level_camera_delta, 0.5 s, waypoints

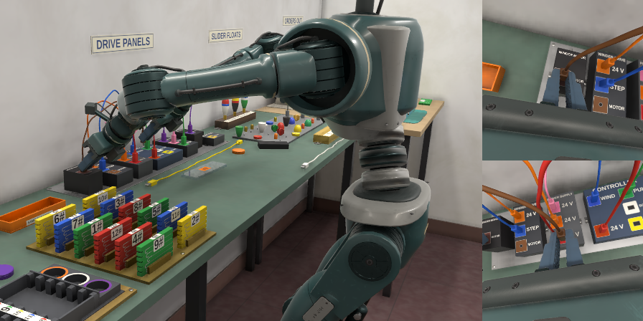R -248 363 1471, -63 72 29, 43 0 90, 11. L -372 404 1318, -64 70 30, 42 0 91, 11. Base. Camera 1282, 1 28 96, 100 -4 0

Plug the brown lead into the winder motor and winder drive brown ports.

R497502501500500499489 L501502500499501498489 B500500500
